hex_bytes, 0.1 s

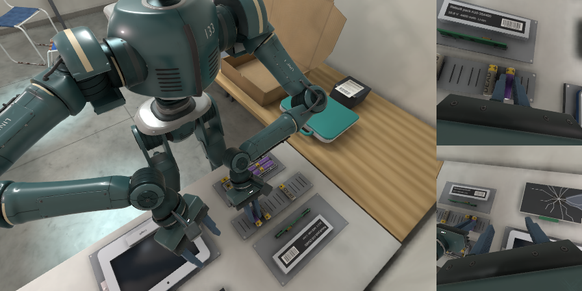R -23 542 118, 49 82 -29, -50 -1 -87, 66. L 119 687 238, 32 83 -46, -83 1 -56, 17. Base. Camera 722, 1 80 60, 100 -1 0

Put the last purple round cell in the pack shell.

80080080080080080065B8198027A779C801895FFF800800800
